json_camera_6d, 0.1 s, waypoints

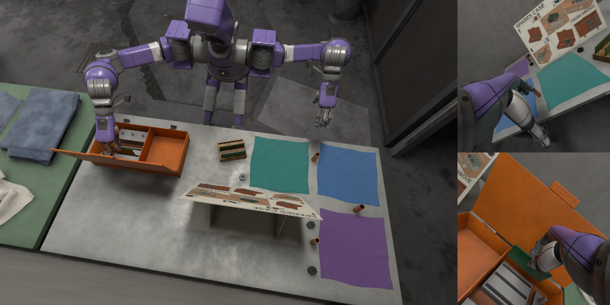R -426 -20 924, -1 56 83, 1 83 -56, 0, tips 16 41 124, 22 54 126, 4 52 125, -12 50 122. L 362 -164 987, 0 46 89, 4 -89 46, 96, tips 15 12 123, 21 -106 124, 4 -106 125, -13 -107 122. Base. Camera 955, 1 -46 -89
{"right": {"position": [-0.426, -0.020, 0.924], "rotation": [1.000, 0.003, 0.016, 0.006, 0.830, -0.558], "gripper": 0.000, "thumb": [0.016, 0.041, 0.124], "index": [0.022, 0.054, 0.126], "middle": [0.004, 0.052, 0.125], "ring": [-0.012, 0.050, 0.122]}, "left": {"position": [0.362, -0.164, 0.987], "rotation": [-0.999, -0.039, 0.014, 0.041, -0.888, 0.458], "gripper": 0.096, "thumb": [0.015, 0.012, 0.123], "index": [0.021, -0.106, 0.124], "middle": [0.004, -0.106, 0.125], "ring": [-0.013, -0.107, 0.122]}, "base": [0.000, 0.000, 0.000]}

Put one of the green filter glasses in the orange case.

{"right": {"position": [-0.435, -0.002, 0.952], "rotation": [1.000, 0.010, 0.015, 0.001, 0.826, -0.563], "gripper": 0.000, "thumb": [0.016, 0.070, 0.109], "index": [0.019, 0.032, 0.115], "middle": [0.004, 0.048, 0.123], "ring": [-0.011, 0.045, 0.119]}, "left": {"position": [0.362, -0.164, 0.987], "rotation": [-0.999, -0.038, 0.015, 0.041, -0.888, 0.458], "gripper": 0.096, "thumb": [0.015, 0.012, 0.123], "index": [0.021, -0.106, 0.124], "middle": [0.004, -0.106, 0.125], "ring": [-0.013, -0.107, 0.122]}, "base": [0.000, 0.001, 0.000]}
